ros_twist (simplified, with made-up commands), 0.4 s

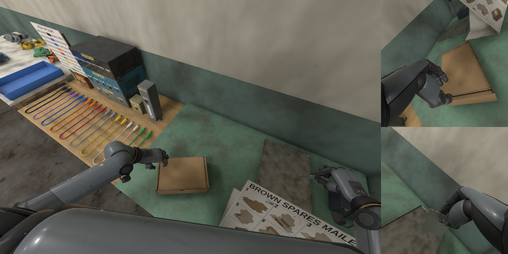R 349 -457 1020, 44 -2 -90, 90 -5 44, 0, tips 17 38 123, 24 50 125, 6 52 124, -13 47 120. L 355 190 916, 3 -4 -100, -49 87 -5, 32, tips 17 -23 123, 26 -71 125, 6 -71 124, -15 -72 121. Base. Camera 124 8 1551, 60 7 -80, 12 -99 0

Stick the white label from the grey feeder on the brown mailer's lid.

right_twist: {linear: {x: 0.114, y: 0.229, z: -0.008}, angular: {x: 0.01, y: 0.03, z: -0.03}}
right_gripper: {position: 0.000}
right_thumb: {thumb_x: 0.000, thumb_y: 0.000, thumb_z: 0.000}
right_index: {index_x: 0.000, index_y: 0.000, index_z: 0.000}
right_middle: {middle_x: 0.000, middle_y: 0.000, middle_z: 0.000}
right_ring: {ring_x: 0.000, ring_y: 0.000, ring_z: 0.000}
left_twist: {linear: {x: 0.000, y: 0.000, z: 0.000}, angular: {x: 0.00, y: 0.00, z: 0.00}}
left_gripper: {position: 0.032}
left_thumb: {thumb_x: 0.000, thumb_y: 0.000, thumb_z: 0.000}
left_index: {index_x: 0.000, index_y: 0.000, index_z: 0.000}
left_middle: {middle_x: 0.000, middle_y: 0.000, middle_z: 0.000}
left_ring: {ring_x: 0.000, ring_y: 0.000, ring_z: 0.000}
cmd_vel: {linear: {x: 0.000, y: 0.000}, angular: {z: 0.000}}
